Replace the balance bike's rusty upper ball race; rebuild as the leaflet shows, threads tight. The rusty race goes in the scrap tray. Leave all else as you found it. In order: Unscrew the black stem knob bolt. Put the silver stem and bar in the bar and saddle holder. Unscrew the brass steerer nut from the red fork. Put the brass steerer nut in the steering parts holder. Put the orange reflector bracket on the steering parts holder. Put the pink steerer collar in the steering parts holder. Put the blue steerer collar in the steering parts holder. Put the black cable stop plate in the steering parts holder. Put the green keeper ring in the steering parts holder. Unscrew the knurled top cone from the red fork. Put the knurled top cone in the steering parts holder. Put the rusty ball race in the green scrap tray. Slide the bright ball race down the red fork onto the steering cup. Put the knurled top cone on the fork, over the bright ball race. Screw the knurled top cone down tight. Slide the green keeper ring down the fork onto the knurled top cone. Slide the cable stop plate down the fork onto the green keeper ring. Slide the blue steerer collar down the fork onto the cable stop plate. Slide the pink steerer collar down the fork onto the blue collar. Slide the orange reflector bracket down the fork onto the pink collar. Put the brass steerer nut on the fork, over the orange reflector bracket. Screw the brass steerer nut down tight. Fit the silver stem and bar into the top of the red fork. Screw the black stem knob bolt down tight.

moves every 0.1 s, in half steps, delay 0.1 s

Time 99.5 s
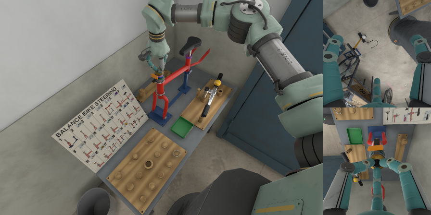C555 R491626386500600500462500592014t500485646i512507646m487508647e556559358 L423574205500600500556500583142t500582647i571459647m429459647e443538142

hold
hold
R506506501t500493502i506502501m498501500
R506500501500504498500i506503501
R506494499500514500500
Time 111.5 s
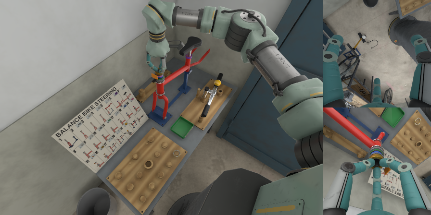C555 R491625386500600500455500411012t500486646i512507646m488507646e557568359 L423574205500600500556500583142t500582647i571459647m429459647e443538143

R502510502500366500500m499502501
R502510502500368500500
R502510502500368500500i504500502m498502501
R502512502500368500500t500496502i503500502
R502512502500366500500
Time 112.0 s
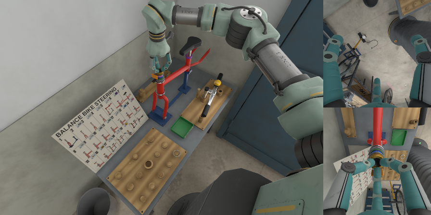C555 R491625386500600500548500412013t500486646i513508646m488507646e557565359 L423574205500600500556500583142t500582647i571459647m429459647e443538143

R502512502500366500500t500495502m497502501
R502512500500368500500
R502512500500368500500
R502512500500368500500
R500512500500366500500m497501502
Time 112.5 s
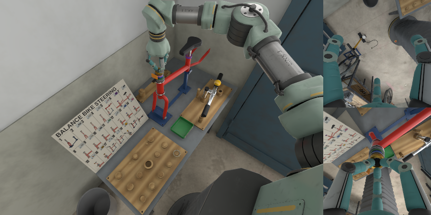C555 R492625386500600501600500490014t500486646i513508647m487508646e557563359 L423574205500600500556500583142t500582647i571459647m429459647e443538143

R500512498500366500500
R502512498498366500500t500494503
R502512498498368498500t500495502
R502512498500368498500t500495502i504497501
R502512498500368500500
